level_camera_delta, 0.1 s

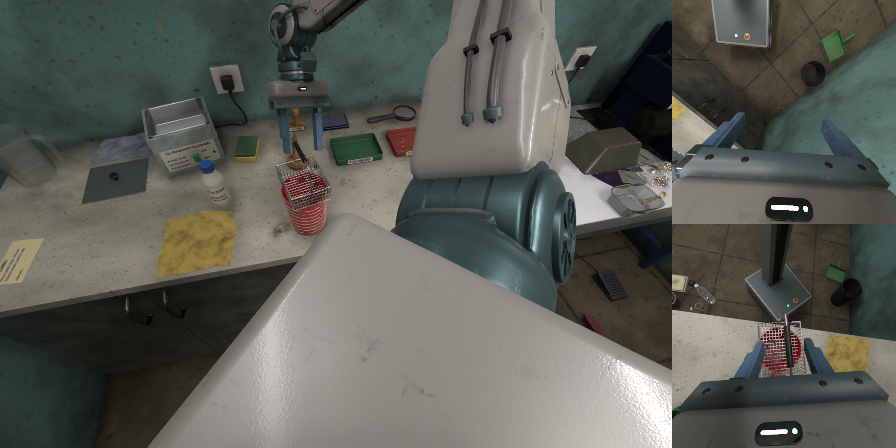R -68 422 506, 4 84 -54, -90 -20 -38, 56. L -538 271 -178, 0 100 0, -54 0 -84, 110. Camera 678, 0 81 59, 100 0 0

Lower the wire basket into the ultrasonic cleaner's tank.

R500492506496500521500 L500500500500500500500
